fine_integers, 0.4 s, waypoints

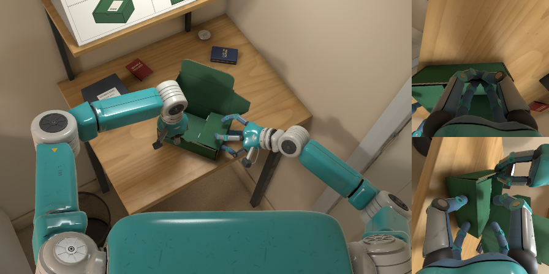R 492 -50 930, 38 79 -48, 78 0 62, 63, tips 0 -39 123, 38 0 123, 0 38 123, -38 0 123. L 493 97 918, 7 -4 -100, -31 95 -6, 1, tips 0 6 122, 7 0 122, 0 -8 122, -7 0 122. Base. Camera -149 93 2031, 50 -7 -87, -3 -100 6
49228,-5024,92998,-14728,-20947,-15020,6333,0,-3856,12304,3774,0,12305,0,3817,12295,-3788,0,12297,49264,9737,91753,-4878,30407,-757,78,0,649,12219,717,0,12205,0,-769,12230,-684,0,12217,0,0,0

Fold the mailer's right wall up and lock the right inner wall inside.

50196,-4453,92620,-15768,-22898,-11261,6279,0,-3755,12272,3766,0,12300,0,3898,12351,-3751,0,12274,49028,9846,90455,-4797,30548,-630,0,0,-1757,10409,-2471,0,9358,0,2548,9331,2574,0,9258,-4,-1,0
